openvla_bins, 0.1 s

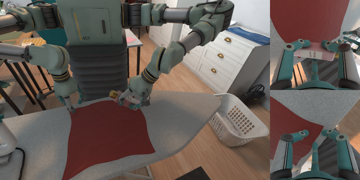R -277 67 625, -2 75 66, -30 -63 71, 42, tips 0 -29 147, 25 15 147, -25 15 147. L -34 50 588, -53 62 58, -68 10 -73, 43, tips 0 29 145, 23 -10 145, -30 -19 147. Base. Camera 1394, 1 -75 -66

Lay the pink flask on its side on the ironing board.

128 128 128 128 128 128 76 128 128 128 128 128 128 128 128 128 123 134 125 129 135 116 50 128 128 128 128 128 128 127 128 128 128 128 128
